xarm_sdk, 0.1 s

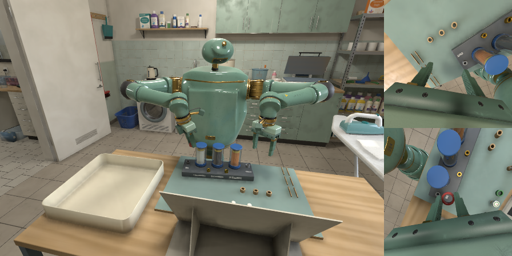R 408 -56 1047, -17 24 -95, 79 62 1, 28. L 400 259 1047, 1 1 -100, -66 -75 -1, 70. Base. Camera 1211 116 1479, -90 -19 -40, -21 98 0
right.set_servo_cartesian([407.9, -56.1, 1046.9, 179.1, -17.4, 128.3])
right.set_gripper_position(219)
left.set_servo_cartesian([400.3, 259.4, 1047.0, -179.5, 0.0, -41.2])
left.set_gripper_position(544)
base.move(0.0, 0.0, 0.0)

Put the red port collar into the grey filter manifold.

right.set_servo_cartesian([375.4, -82.9, 1036.2, 179.3, -18.4, 114.0])
right.set_gripper_position(181)
left.set_servo_cartesian([400.3, 259.3, 1047.1, -179.4, 0.0, -41.2])
base.move(0.1, 0.0, 0.0)
